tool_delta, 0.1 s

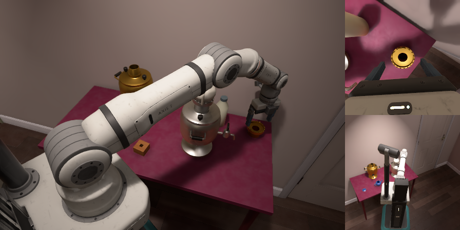R 396 699 705, 0 100 -1, 95 1 30, 99. Base. Camera 785, 1 69 73, 100 -1 0

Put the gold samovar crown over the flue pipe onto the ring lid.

R500500503500500500500 B500500500
